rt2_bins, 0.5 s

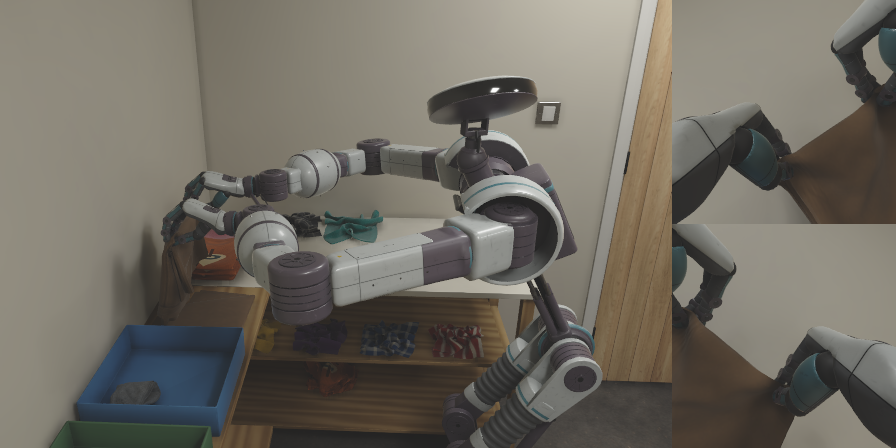R 907 -177 1128, 77 2 -64, 63 16 76, 2, tips 24 38 153, 30 60 154, 5 62 156. L 896 18 1124, 77 2 -64, -64 8 -76, 0, tips 21 -41 153, 31 -61 154, 6 -60 154. Base. Camera 319 1459 1815, 9 -91 -41, -100 -10 0

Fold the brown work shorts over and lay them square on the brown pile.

0 127 129 128 128 128 128 254 128 128 128 128 128 128 128 128 128 128 128 128 128 128 128 255 128 128 128 128 128 128 128 128 128 128 128 128
